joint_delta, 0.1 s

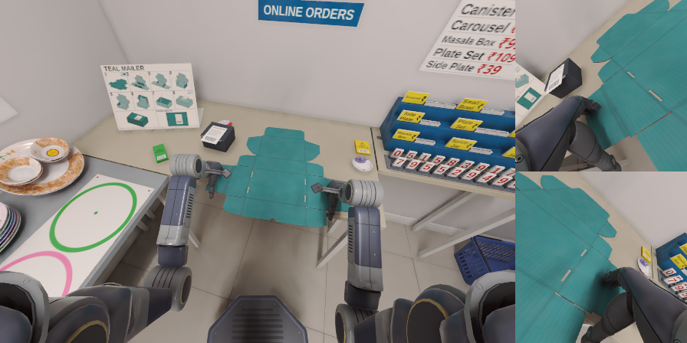R joints 23 8 -15 109 0 -84 4, 458 -262 872, -7 1 -100, 98 -20 -7, 96, tips 15 -12 123, 21 106 124, 5 105 125, -13 107 122, -28 104 102. L joints 1 24 -4 89 6 -80 -7, 546 160 871, -7 1 -100, -98 20 7, 96, tips 15 12 123, 21 -106 124, 3 -108 125, -13 -107 122, -28 -104 102. Torso joints 613. Base. Head 0 50. Camera 109 0 1470, 64 0 -77, 0 -100 0

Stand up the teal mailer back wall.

R505457505543491492501500t500500500m500498501r500500500 L502482498519511487483500m502506501 B500500500
